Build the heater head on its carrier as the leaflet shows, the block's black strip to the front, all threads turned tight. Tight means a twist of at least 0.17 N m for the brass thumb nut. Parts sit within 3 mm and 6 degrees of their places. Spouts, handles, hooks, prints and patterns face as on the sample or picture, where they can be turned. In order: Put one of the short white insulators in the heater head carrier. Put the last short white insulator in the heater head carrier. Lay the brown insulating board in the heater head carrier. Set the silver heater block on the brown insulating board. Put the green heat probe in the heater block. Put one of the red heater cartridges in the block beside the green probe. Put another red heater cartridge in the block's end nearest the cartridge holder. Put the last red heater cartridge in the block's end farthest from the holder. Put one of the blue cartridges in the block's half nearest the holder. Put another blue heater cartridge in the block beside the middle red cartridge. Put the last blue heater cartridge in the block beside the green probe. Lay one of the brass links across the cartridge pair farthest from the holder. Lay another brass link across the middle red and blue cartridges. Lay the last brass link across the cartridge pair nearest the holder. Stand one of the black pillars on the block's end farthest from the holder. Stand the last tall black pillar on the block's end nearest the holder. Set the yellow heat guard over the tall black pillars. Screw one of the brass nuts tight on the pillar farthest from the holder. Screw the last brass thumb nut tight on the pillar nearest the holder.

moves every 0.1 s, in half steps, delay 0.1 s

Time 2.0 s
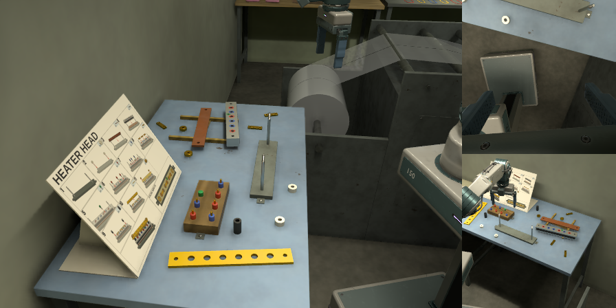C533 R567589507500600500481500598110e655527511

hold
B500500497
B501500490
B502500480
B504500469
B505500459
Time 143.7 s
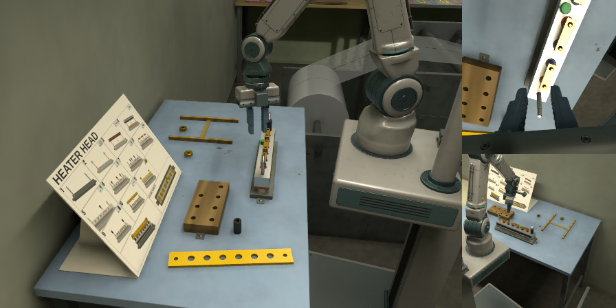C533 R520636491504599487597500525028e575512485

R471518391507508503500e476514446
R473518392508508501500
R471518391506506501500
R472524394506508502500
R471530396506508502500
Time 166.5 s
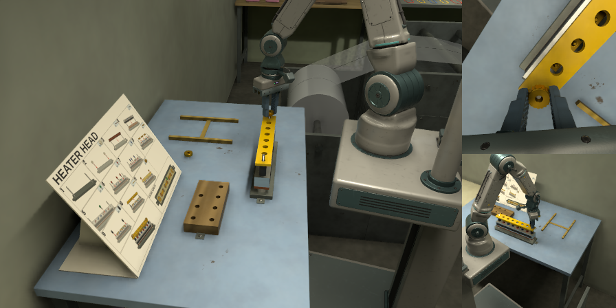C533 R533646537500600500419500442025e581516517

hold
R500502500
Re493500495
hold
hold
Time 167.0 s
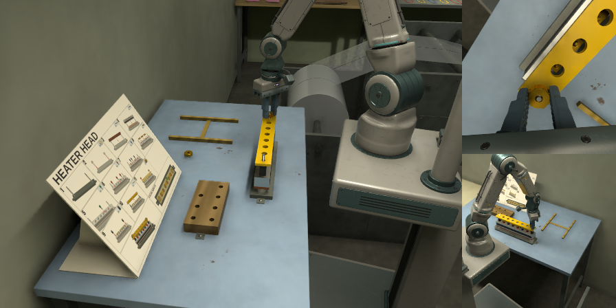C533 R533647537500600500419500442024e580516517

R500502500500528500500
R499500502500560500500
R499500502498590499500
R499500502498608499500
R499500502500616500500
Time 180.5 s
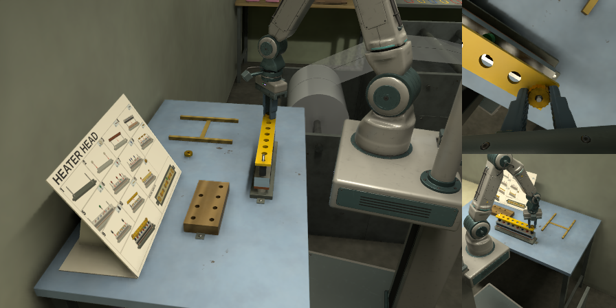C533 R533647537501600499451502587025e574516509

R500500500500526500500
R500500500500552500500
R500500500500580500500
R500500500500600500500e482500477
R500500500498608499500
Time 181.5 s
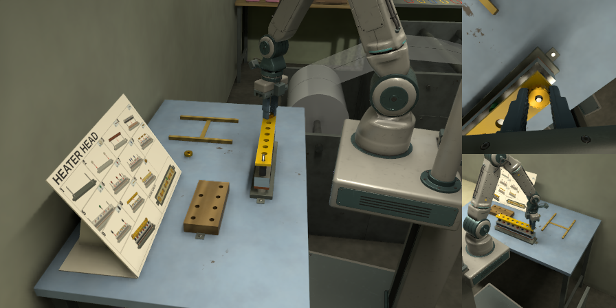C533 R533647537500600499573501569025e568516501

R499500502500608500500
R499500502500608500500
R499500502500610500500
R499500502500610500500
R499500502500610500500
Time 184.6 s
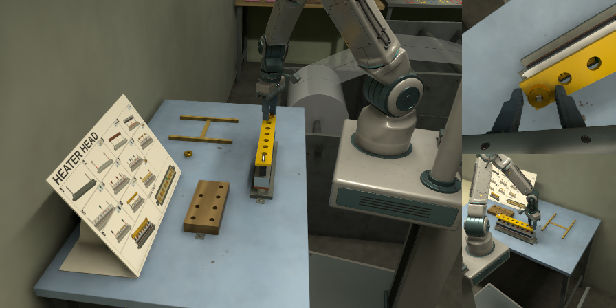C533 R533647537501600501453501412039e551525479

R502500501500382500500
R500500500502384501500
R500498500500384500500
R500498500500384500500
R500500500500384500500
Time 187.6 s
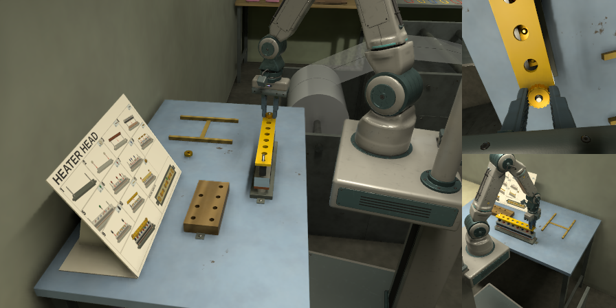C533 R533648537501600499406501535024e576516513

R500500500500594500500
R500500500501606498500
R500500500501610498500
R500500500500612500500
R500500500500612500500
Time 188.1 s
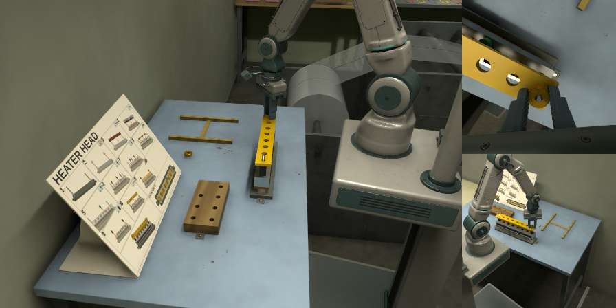C533 R533648537501600499468501595024e573516508

R498500499500612500500
R498500499498612499500
R499500502498612499500
R499500502500612500500
R499500502500612500500
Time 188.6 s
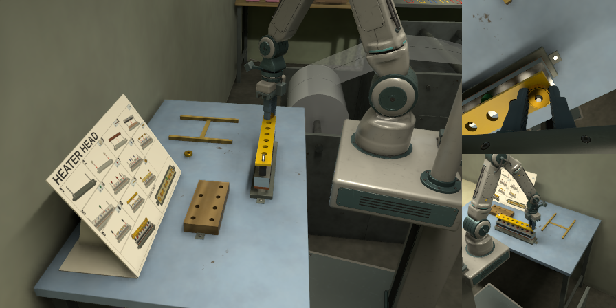C533 R533648537500600499563501578024e569516503

R499500502500612500500
R499500502500612500500
R499500502500612500500
R499500502500612500500
R499500502500612500500
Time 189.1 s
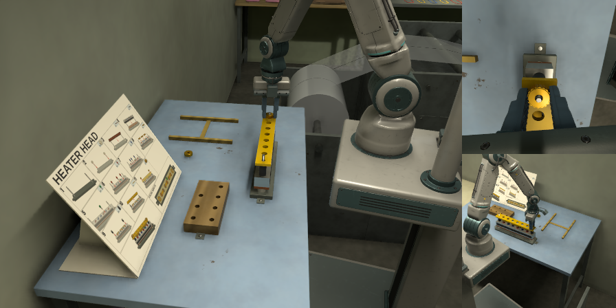C533 R533648537499600499599501487024e565517497

R501500503500612500500
R501500503500612500500
R501500503501612498500e471514461
R501500503501612498500
R501500503500612500500
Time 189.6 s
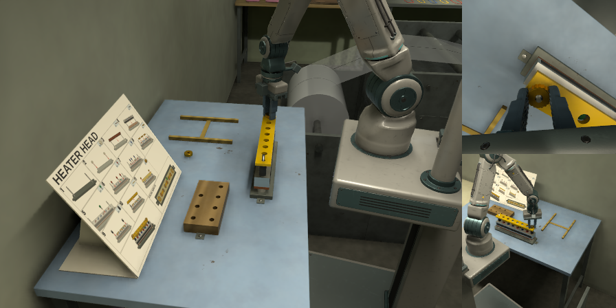C533 R533648537500600500542500409024e560519489

R502500501500612500500
R502500501500602500500
R502500501501586498500
R502500501501560498500
R502500501500530500500
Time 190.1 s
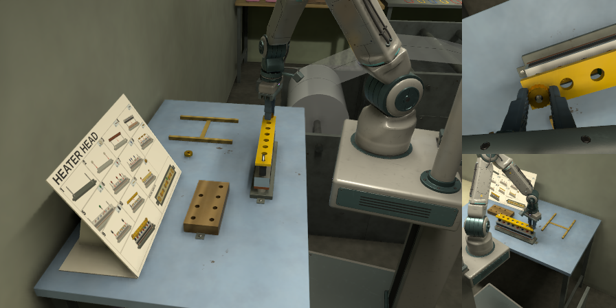C533 R533647537500600501457501410025e553524480

hold
hold
R500500500500500500510
R500500500500500500509
hold
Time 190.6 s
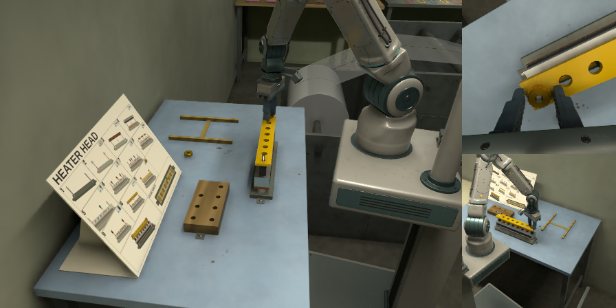C533 R533647537500600501450500413034e552524479

R500500500
R500496500
R500482500
R498468499500496500500
R492462499500478500500
R482466496500458500500
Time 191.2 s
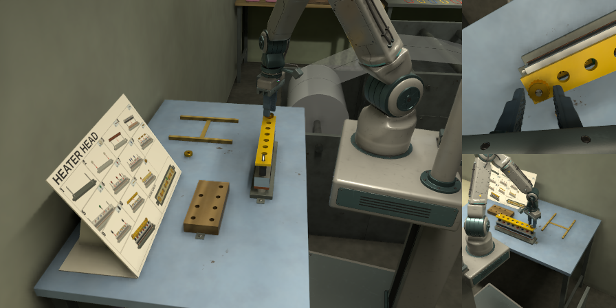C533 R533643537500600501453501412034e554523478

R473478497501440498500
R469488495501430498500
R467496495500426500500
R467500495499424502500
R467504495500424500500
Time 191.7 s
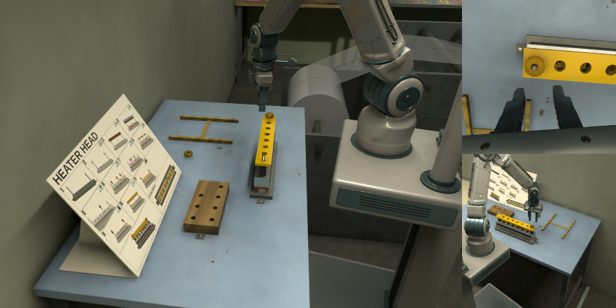C533 R525639536500600501509501400034e559520480

R466506494500426500500
R466508492500426500500
R467510495499426502500
R467510495499426502500
R467510495500426500500
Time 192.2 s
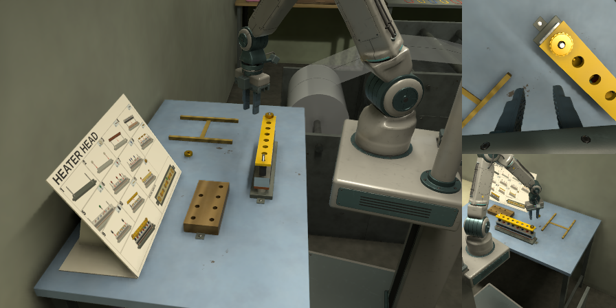C533 R518641534500600500565500424034e557520485

R467512495502424501500
R467512495502424501500
R467512495500426500500
R467512495500426500500
R468514493500426500500
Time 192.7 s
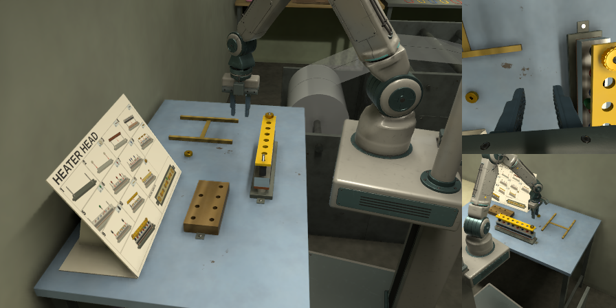C533 R509644533499600500598501482034e554522490

R468514493499426502500
R467514495499426502500
R467514495500424500500e482514516
R467514495500424500500
R468514493500426500500
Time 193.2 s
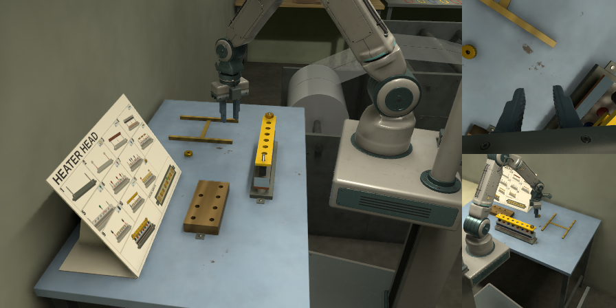C533 R500647532499600499588501548034e551525495

R467514495500426500500
R467512495500426500500
R467514495500426500500
R467514495499426502500
R467514495499424502500
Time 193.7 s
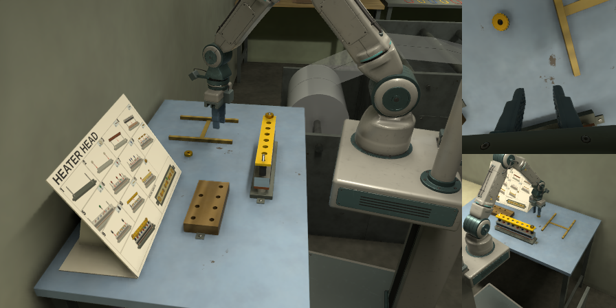C533 R492651530500600499538501592034e546530501

R468514493502424501500
R468516493502426501500
R467516495500426500500
R467516495500426500500
R467516495499426502500
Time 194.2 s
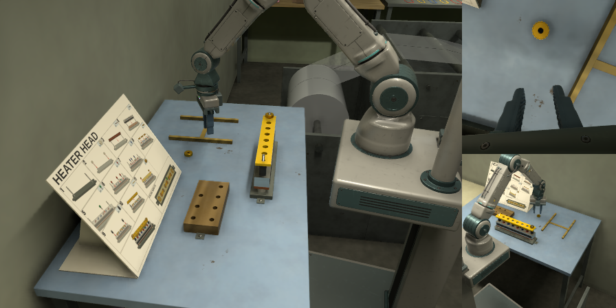C533 R483656528501600499465501594034e542535507

R468518493499426502500
R467518495500426500500
R467520495500424500500
R467520495502424501500
R469522495502426501500
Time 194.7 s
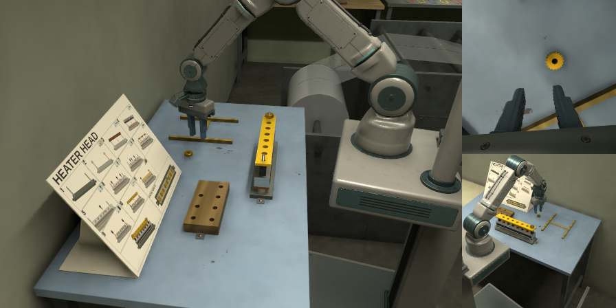C533 R475660527501600499417502556034e538542514

R468526493500426500500
R469532495499430502500
R473534497499440502500
R484530497500462500500
R492526499500482500500
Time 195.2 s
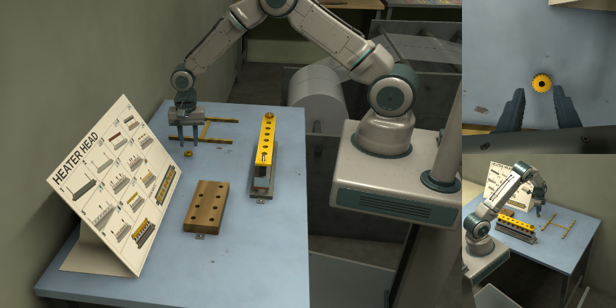C533 R467667526501600500400501496034e533552520

R498516499
hold
hold
hold
R500514500
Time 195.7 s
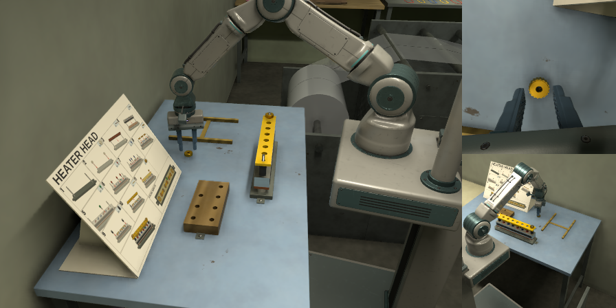C533 R466671525501600500401501488034e532555521

R500526500502502501500
R500530500
R500522500
R502512501
hold
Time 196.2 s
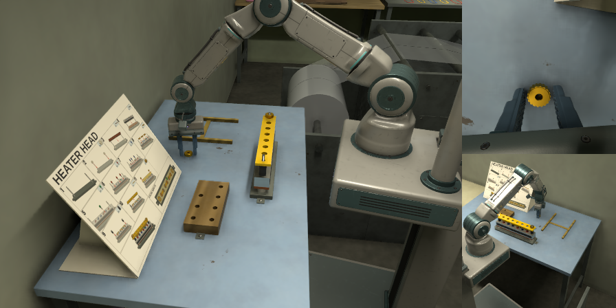C533 R466676525501600501401501489034e530557520

R500500500
R500500500500500500488
R500500500
hold
hold
R500500500500500500496
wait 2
R503484497499498502500
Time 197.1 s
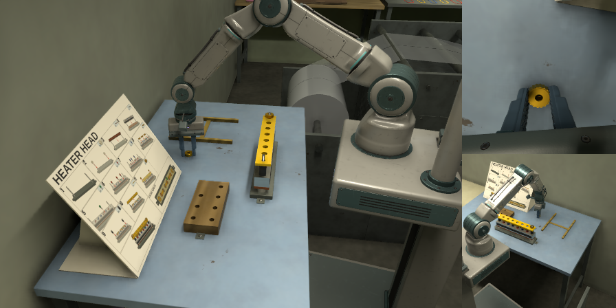C533 R466677525501600501401501489025e530558520

R508466491499492502500
R528446475500478500500
R549436458500464500500e541430481
R563434445500454500500
R571440437500448500500
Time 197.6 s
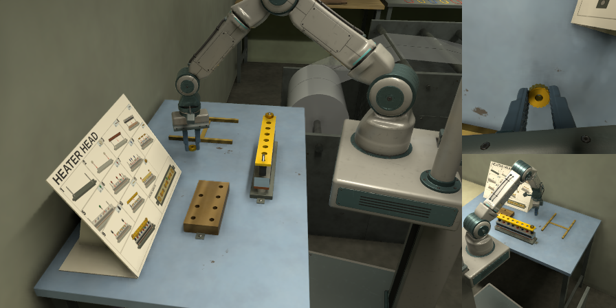C533 R471667521500600500403500475025e535548519

R572448435501446498500
R573450433501444498500
R574452434500444500500
R574452434500444500500
R574454434498446499500
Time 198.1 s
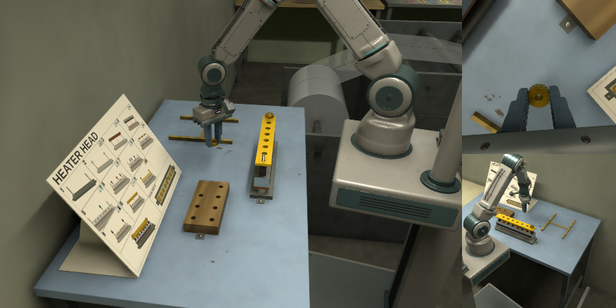C533 R490653503499600501427500432025e550530513

R573454433499446497500
R574454434501444498500
R575456432500444500500
R575460432500444500500
R574468434499444497500
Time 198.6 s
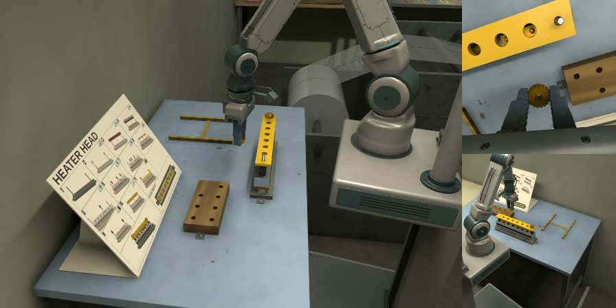C533 R509641486499600501469500405025e567518506

R561488446499454497500
R544508460498466499500
R521520476500482500500
R506520492500494500500
R501514498
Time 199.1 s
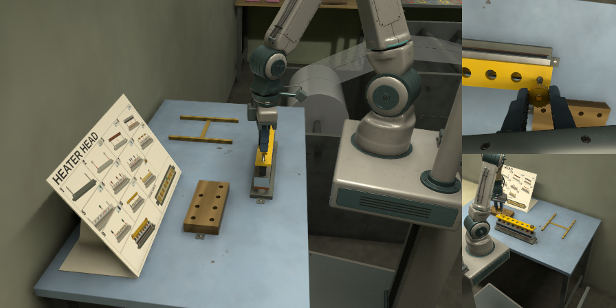C533 R523639474499600500505500400025e574514501

hold
hold
hold
R499506502
R501512503
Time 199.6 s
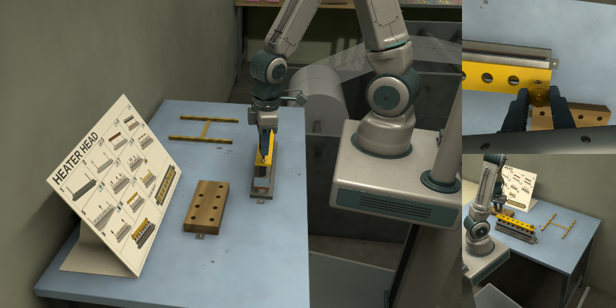C533 R523641473499600500505500400025e572515501

R501518503501500498500
R499522502
R500520500
R500516500
R500508500
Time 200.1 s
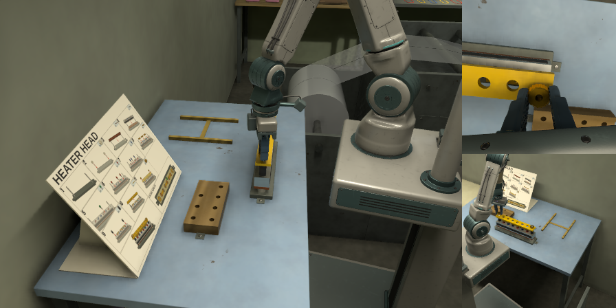C533 R523645474500600500505500400025e568517502

hold
hold
R499500502500528500500
R499500502499560502500
R499500502499588502500
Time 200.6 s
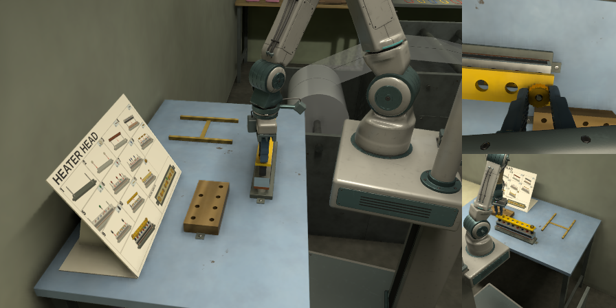C533 R523646474500600500498500400025e567517502

R499500502500606500500
R499500502498616499500
R499500502500616500500
R499500502500616500500
R499500502500616500500
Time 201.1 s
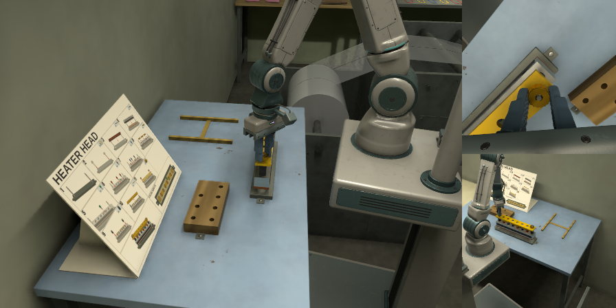C533 R523647474500600500419500442025e568515494

R499500502500616500500
R500500500500616500500
R500500500500618500500
R500500500500618500500
R500498500498616499500
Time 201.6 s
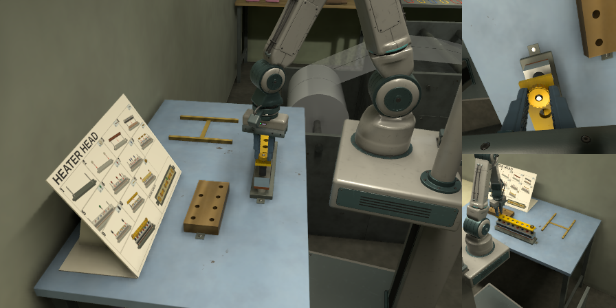C533 R523647474500600500409500542024e570514487

R500498500498616499500
R500498500500616500500
R500498500500616500500
R500498500500616500500
R500498500500616500500
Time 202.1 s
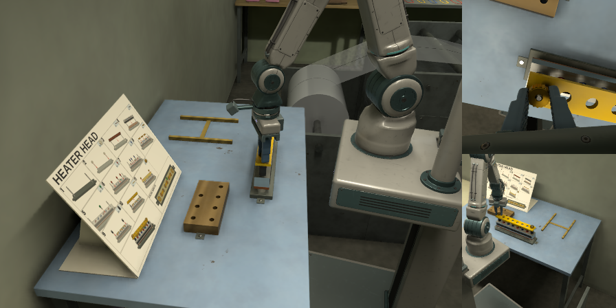C533 R523647474500600500492500600024e571514482

R500498500499616502500
R500498500499616502500
R500498500498616499500
R499498502498616499500
R499498502499616502500
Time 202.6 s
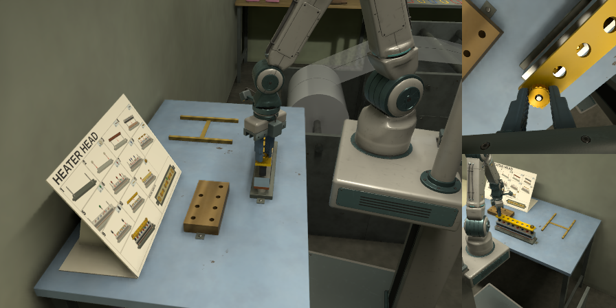C533 R523647474500600500582500557025e571514476

R499498502500616500500
R499498502500616500500e505502467
R499498502500616500500
R499498502500618500500
R499498502500618500500
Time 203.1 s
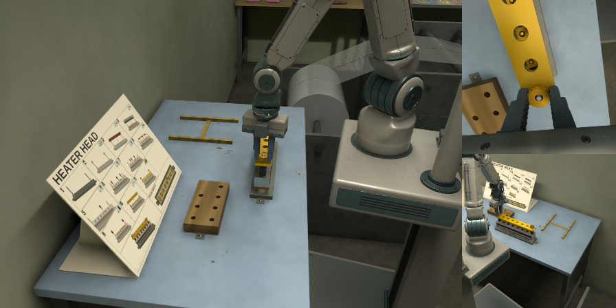C533 R523647474500600500590500457024e572515469

R499498502500616500500
R499498502500612500500
R499498502500598500500
R499498502500576500500
R499498502500542500500e503506477
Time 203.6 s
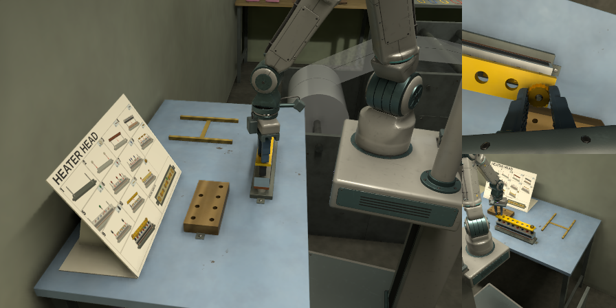C533 R523647474500600500520500402024e573516461

R499498502500516500500
hold
hold
R499498502502498501514
hold
